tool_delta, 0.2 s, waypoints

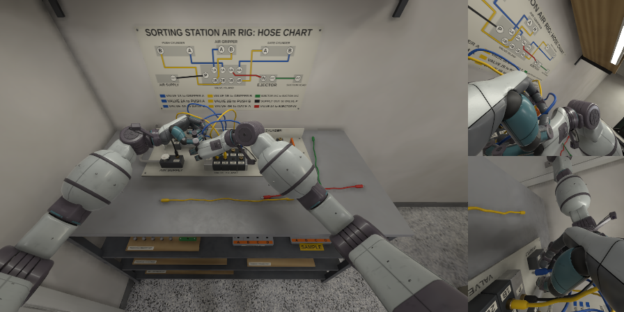R -126 546 564, -37 71 60, -90 -11 -42, 18, tips 21 39 153, 34 77 155, 9 79 154. L -103 431 536, 92 21 -33, -37 20 -91, 0, tips 24 -45 133, 28 -66 135, 9 -56 78. Base. Head 0 45. Camera 666, 0 71 71, 100 0 0

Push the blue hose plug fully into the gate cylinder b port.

R500500500500501501493t500504500i500495500m500496500 L500500500500501500500t504476487i505522486m500500501 B500500500
